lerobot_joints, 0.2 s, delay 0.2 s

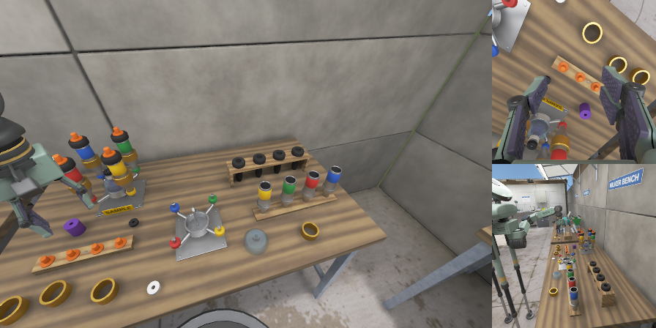R joints -94 108 69 104 66 106 130, 574 272 263, 0 0 -100, -54 84 0, 66. Torso joints 618. Base. Head -17 40. Camera 237 -24 598, 73 -22 -64, -29 -96 0
{"j1.pos": -93.8, "j2.pos": 107.9, "j3.pos": 68.5, "j4.pos": 103.8, "j5.pos": 66.4, "j6.pos": 105.5, "j7.pos": 130.2, "grip.pos": 55, "t1.pos": 618.4, "forward.pos": 0.0, "left.pos": 0.0, "turn_left.pos": 0.0, "pan.pos": -16.7, "tilt.pos": 40.0}

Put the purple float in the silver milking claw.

{"j1.pos": -90.0, "j2.pos": 105.4, "j3.pos": 77.6, "j4.pos": 94.4, "j5.pos": 73.7, "j6.pos": 100.6, "j7.pos": 121.6, "grip.pos": 55, "t1.pos": 618.4, "forward.pos": -0.2, "left.pos": 0.2, "turn_left.pos": 0.0, "pan.pos": -16.7, "tilt.pos": 40.0}
